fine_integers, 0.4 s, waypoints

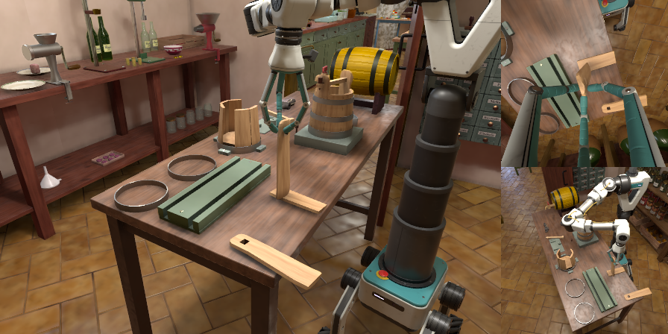R 453 -264 207, 1 -5 -100, 69 72 -2, 16, tips 0 -16 197, 11 7 196, -13 6 196. Base. Camera 1121 230 517, -67 -59 -45, -66 75 0
45269,-26376,20729,11570,28887,-580,1647,0,-1635,19720,1142,683,19634,-1289,609,19649,0,0,0

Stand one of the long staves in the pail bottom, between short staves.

45037,-25572,21243,11533,28765,-878,3374,0,-2294,19985,1953,1197,19931,-2030,1180,19973,-1,-50,4
